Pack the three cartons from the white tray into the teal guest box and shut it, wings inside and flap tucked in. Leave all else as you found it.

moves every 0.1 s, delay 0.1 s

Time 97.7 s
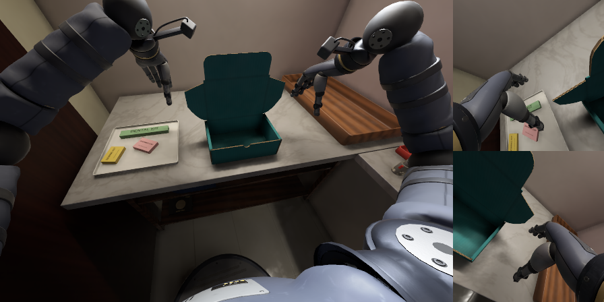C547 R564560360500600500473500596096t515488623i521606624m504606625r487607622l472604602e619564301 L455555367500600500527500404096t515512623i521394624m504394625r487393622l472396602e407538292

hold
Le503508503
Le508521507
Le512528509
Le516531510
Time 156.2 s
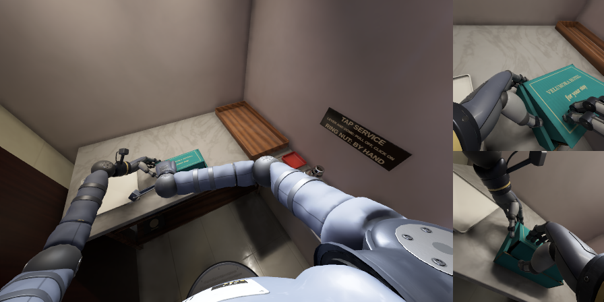C547 R436641342487596525456472585055t515513624i521582625m504583625r488582622l473584609e533595318 L417652361574567501522477405093t516506624i521397625m504398625r488397621l472398604e402608260

hold
Ri500499500
R500506499m501499500
R501516499499500500500
R501525498498500499500e499506495
R501527498m500499500e498506495
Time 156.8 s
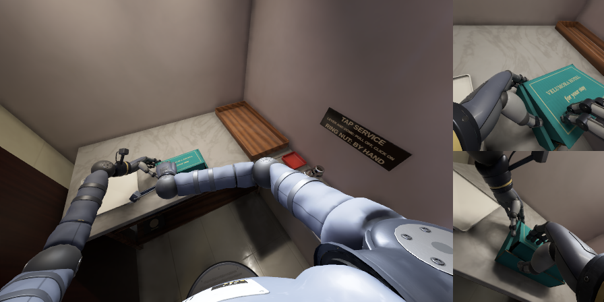C547 R436644342487596524456472586056t515511624i521582625m504583625r488582621l473585609e534596317 L417652361574567501522477405093t516506624i521397625m504398626r488397621l472398604e402608260

R501521499
Lt497498500
hold
R501502500
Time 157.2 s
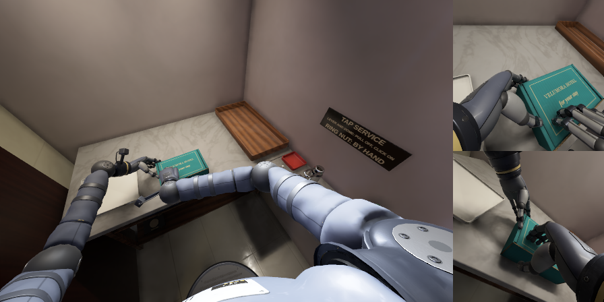C547 R436651341488596524456473586056t515511624i521582625m504582625r488582621l473585609e533598315 L417652361574567501522477405093t516505624i521397625m504398626r488397621l472398604e402608260

hold
R501494499t500492500i500509500m499508500r500509500l500505500 L496497502
R502481497t500490500i500510500m499511500r500511500l500507499 L490489504
R509467496i500508500r500508500 L483479501
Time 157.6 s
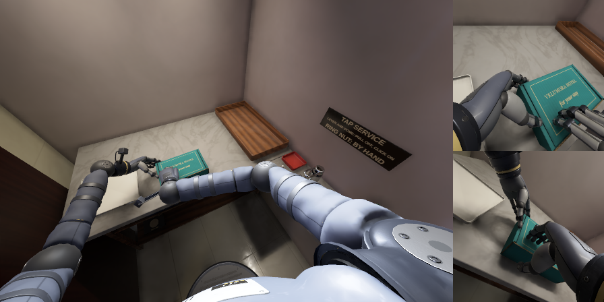C547 R436650340488596523456474586065t515507625i521587625m504587625r488587622l473589609e533598315 L416652361574567501522477405092t514504624i521397625m504398626r488397621l472398604e402608260

R520459493m500503500l500503499e520486515 L479470492t501503501
R531459492e529485516 L478464484t502504501
R539463492e535487514 L477461481t502504500
R540470494l500501500e535489511 L479465483
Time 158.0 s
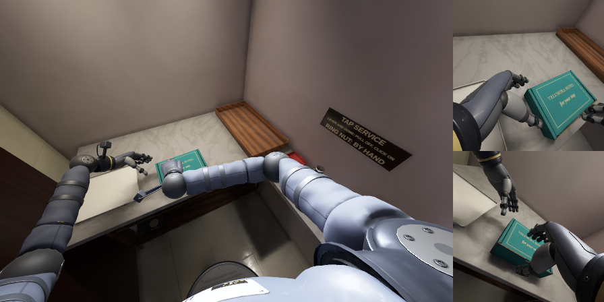C547 R446633338488596523456473586076t515502624i521592625m504593625r488592622l473593608e541593321 L407638357574567501522478405095t514507624i521397625m504398626r488397621l472398604e396605257

R534477496 L483472487
R523485497l500501500 L489482492
R510493499 L495492497
hold
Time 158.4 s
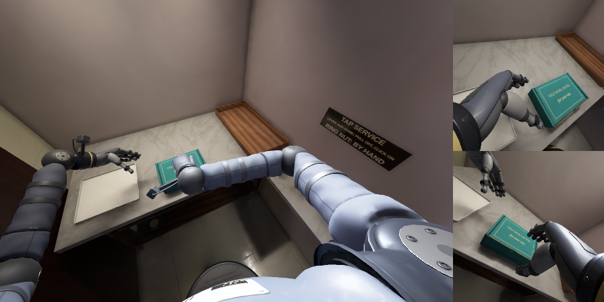C547 R458625336488596523456474586076t515501624i521592625m504593625r488592622l473594608e554589324 L401628353574567501522478405096t515509624i521397625m504398626r488397621l472398604e389601252

L500500500
hold
hold
hold
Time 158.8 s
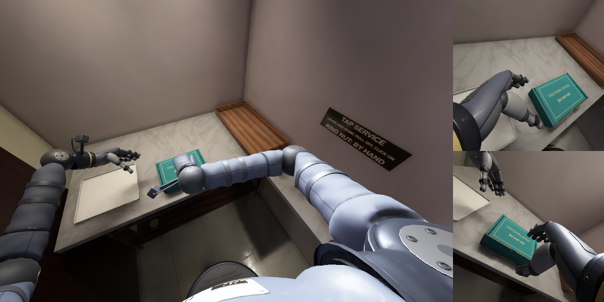C547 R459625336488597523456474586076t515501624i521592625m504593625r488592622l473593608e554589324 L401628352574567501522478405096t515509624i521397625m504398626r488397621l472398604e389601252

hold
hold
hold
hold
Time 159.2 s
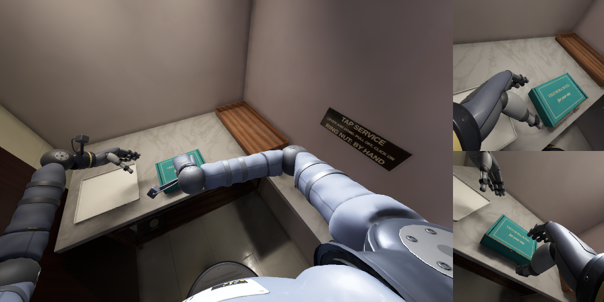C547 R459625336488597523456474586076t515501624i521592625m504593625r488592622l473593608e554589324 L401628352574567501522478405096t515509624i521397625m504398626r488397621l472398604e389601252

hold
hold
hold
hold
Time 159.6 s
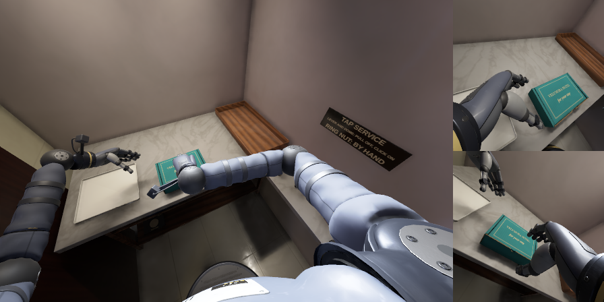C547 R459625336488597523456474586076t515501624i521592625m504593625r488592622l473593608e554589324 L401628352574567501522478405096t515509624i521397625m504398626r488397621l472398604e389601252

done
